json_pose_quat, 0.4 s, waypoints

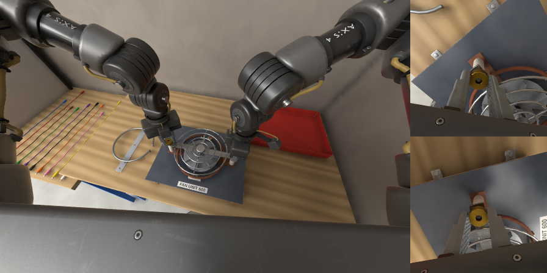R 351 -90 152, 0 0 -100, -98 19 0, 25. L 397 156 152, 0 0 -100, 47 -88 0, 25. Base. Head 3 55. Camera 122 3 583, 57 3 -82, 5 -100 0
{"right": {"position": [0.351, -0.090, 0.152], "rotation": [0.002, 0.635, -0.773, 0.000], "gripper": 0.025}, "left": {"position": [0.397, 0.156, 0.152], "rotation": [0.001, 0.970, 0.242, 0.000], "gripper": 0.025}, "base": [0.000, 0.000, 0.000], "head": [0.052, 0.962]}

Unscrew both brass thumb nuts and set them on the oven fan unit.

{"right": {"position": [0.351, -0.090, 0.153], "rotation": [0.001, 0.932, -0.362, 0.000], "gripper": 0.016}, "left": {"rotation": [0.001, 0.727, 0.687, 0.000], "gripper": 0.016}}
